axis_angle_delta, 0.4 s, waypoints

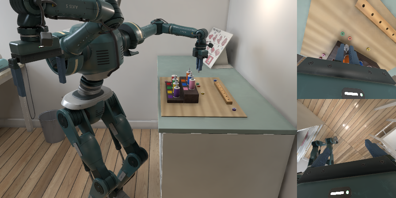R 340 -486 338, 0 0 -100, 0 -100 0, 110. L 316 568 126, 0 0 -100, 81 -58 0, 16. Base. Camera 934 -822 568, -54 74 -40, 81 59 0

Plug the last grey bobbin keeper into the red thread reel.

right position: 0.0 0.0 0.0
left position: -8.5 -7.3 1.2; rotation: -0.93 0.34 0.13 0.5; gripper: 1.1
base: 0.0 0.0 0.0
